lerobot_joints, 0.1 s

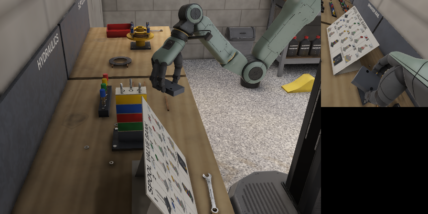R joints -3 26 111 22 -104 -25, 640 122 236, 2 1 -100, 77 64 2, 49, tips 20 21 149, 31 90 150, 8 90 150, -14 51 68. Torso joints 673. Base. Camera 751 1138 733, -7 -86 -50, -100 8 1
{"j1.pos": -3.1, "j2.pos": 26.1, "j3.pos": 111.0, "j4.pos": 22.2, "j5.pos": -103.6, "j6.pos": -24.6, "grip.pos": 43, "thumb_x.pos": 19.8, "thumb_y.pos": 21.4, "thumb_z.pos": 148.5, "index_x.pos": 30.7, "index_y.pos": 89.9, "index_z.pos": 149.7, "middle_x.pos": 7.8, "middle_y.pos": 89.8, "middle_z.pos": 149.7, "ring_x.pos": -13.5, "ring_y.pos": 51.5, "ring_z.pos": 67.5, "t1.pos": 673.4, "forward.pos": 0.0, "left.pos": 0.0, "turn_left.pos": 0.0}

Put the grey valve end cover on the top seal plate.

{"j1.pos": -0.9, "j2.pos": 35.2, "j3.pos": 101.4, "j4.pos": 29.8, "j5.pos": -107.2, "j6.pos": -33.6, "grip.pos": 30, "thumb_x.pos": 23.5, "thumb_y.pos": 61.5, "thumb_z.pos": 136.8, "index_x.pos": 28.8, "index_y.pos": 69.3, "index_z.pos": 145.1, "middle_x.pos": 7.1, "middle_y.pos": 68.8, "middle_z.pos": 142.7, "ring_x.pos": -13.5, "ring_y.pos": 50.7, "ring_z.pos": 68.1, "t1.pos": 673.6, "forward.pos": 0.0, "left.pos": 0.0, "turn_left.pos": 0.0}
